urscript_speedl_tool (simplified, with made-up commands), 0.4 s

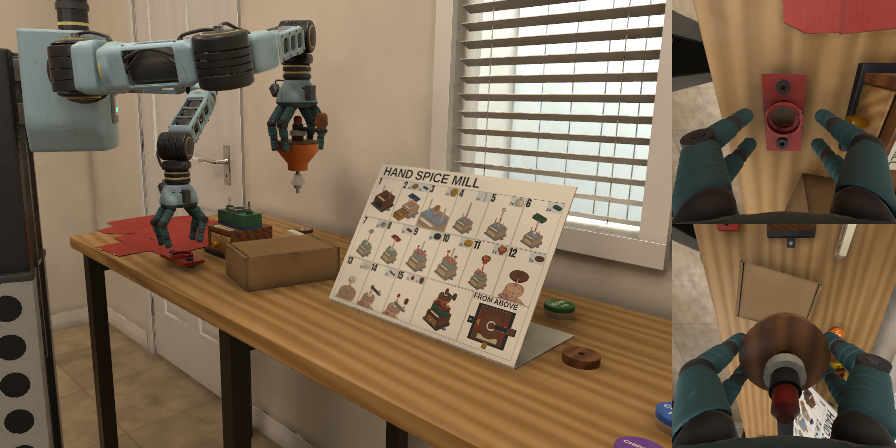R -82 104 1289, 0 100 0, 74 0 67, 76, tips 19 -45 131, 19 47 131, -19 47 131, -19 -45 131. L -372 340 1394, 0 100 0, 75 0 66, 64, tips 18 40 131, 19 -40 131, -19 -40 131, -19 40 131. Base. Camera 406, 0 21 98, 100 -1 0

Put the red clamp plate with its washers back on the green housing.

right: speedl(in_tool([0.000, 0.000, 0.000, 0.00, 0.00, 0.00]), a=5)
right: rq_move(115)
right: set_thumb([0.000, 0.000, 0.000])
right: set_index([0.000, -0.002, 0.000])
right: set_middle([0.000, 0.000, 0.000])
right: set_ring([0.000, 0.000, 0.000])
left: speedl(in_tool([-0.002, 0.000, 0.025, 0.00, 0.00, 0.00]), a=5)
left: rq_move(109)
left: set_thumb([0.000, 0.000, 0.000])
left: set_index([0.000, 0.000, 0.000])
left: set_middle([0.000, 0.000, 0.000])
left: set_ring([0.000, 0.000, 0.000])
set_base([0.000, 0.000, 0.000])
